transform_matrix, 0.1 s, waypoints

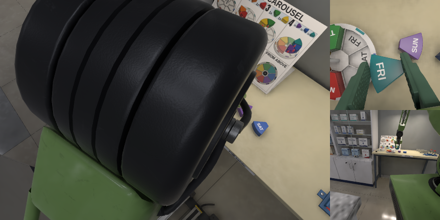R 923 -38 880, 48 -10 -87, -1 -99 11, 47. Base. Camera 469 -68 1596, 36 26 -90, 53 -84 -3
matrix: 0.876 -0.012 0.482 0.923 0.042 -0.994 -0.101 -0.038 0.481 0.108 -0.870 0.880; gripper: 0.047
base: 0.000 0.000 0.000

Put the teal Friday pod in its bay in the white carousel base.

matrix: 0.873 -0.101 0.477 0.926 -0.030 -0.987 -0.156 -0.037 0.486 0.122 -0.865 0.883; gripper: 0.041
base: 0.000 0.000 -0.001
